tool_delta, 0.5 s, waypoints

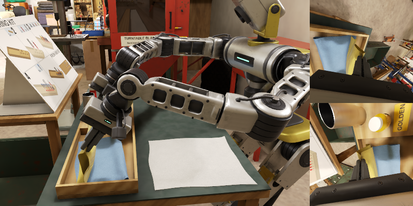R -203 333 746, -56 81 -17, 80 58 12, 2. L -173 333 546, -59 80 9, -80 -58 -12, 3. Base. Camera 453, 0 37 93, 100 1 0

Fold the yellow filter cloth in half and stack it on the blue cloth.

R501539506496500500498 L502461507503500499502 B500500500
